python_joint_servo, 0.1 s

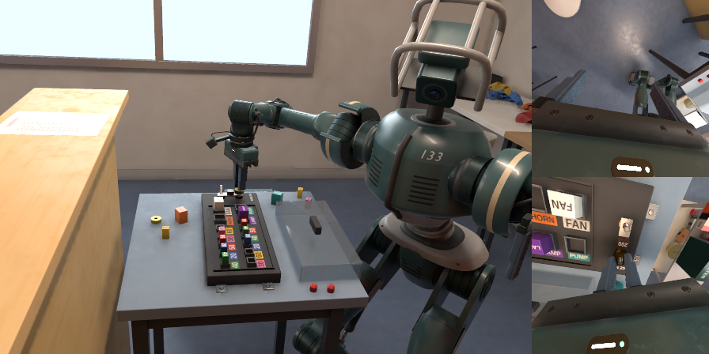R joints 130 101 -116 131 -86 105 42, 278 -397 69, 0 0 -100, -16 -99 0, 15. L joints -11 126 26 92 126 -99 16, 392 408 262, 0 0 -100, 0 -100 0, 110. Torso joints 256. Base. Camera 1020 497 620, -62 -66 -41, -75 66 6
right.servo_j([2.272, 1.762, -2.018, 2.292, -1.499, 1.836, 0.734])
right.gripper.move(0.015)
left.servo_j([-0.198, 2.194, 0.453, 1.601, 2.194, -1.727, 0.287])
left.gripper.move(0.110)
torso.move(0.256)
base.move(0.000, 0.000, 0.000)

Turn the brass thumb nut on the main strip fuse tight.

right.servo_j([2.263, 1.759, -2.011, 2.293, -1.498, 1.834, 0.238])
left.servo_j([-0.198, 2.193, 0.453, 1.601, 2.194, -1.726, 0.287])
